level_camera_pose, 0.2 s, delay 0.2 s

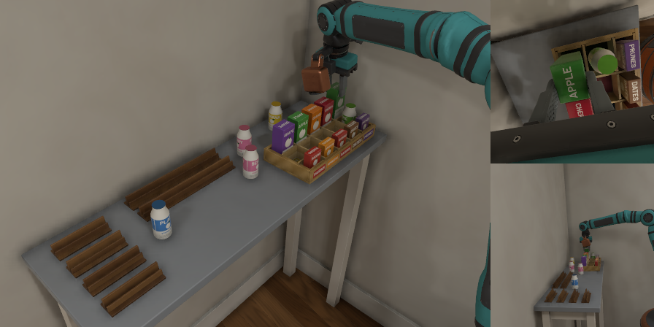R 267 555 1152, 13 98 12, 73 -1 -69, 37. Camera 685, 0 58 81, 100 0 0
R567639538513598512573499431037

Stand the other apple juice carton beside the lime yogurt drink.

R567645538513598512573499431035
